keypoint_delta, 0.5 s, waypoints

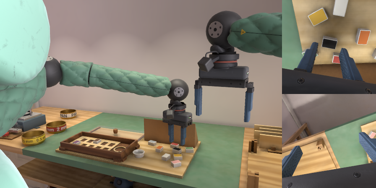R 203 171 582, 0 100 0, -84 0 55, 110. L 136 372 898, 0 100 0, -77 0 64, 42. Camera 437, -1 19 98, 100 3 0

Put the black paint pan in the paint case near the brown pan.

R500500500500500500500500500 L499528500499499500500499501
